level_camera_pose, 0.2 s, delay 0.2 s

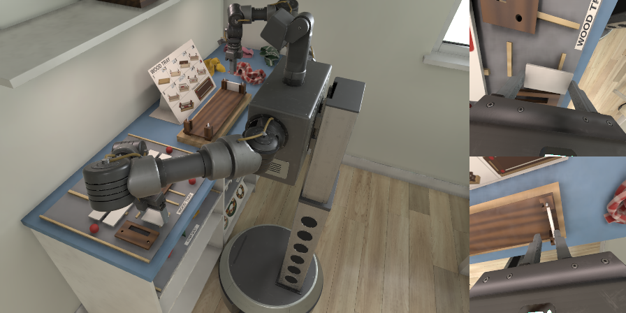R 15 768 1526, -1 100 -1, 39 2 92, 26. L -256 902 680, 12 99 -3, 91 -12 -39, 85. Base. Camera 948, 2 67 74, 100 -3 0
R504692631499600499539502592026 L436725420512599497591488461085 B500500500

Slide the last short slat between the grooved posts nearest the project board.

R495689610495599488538513591026 L440713442519596521591491460075
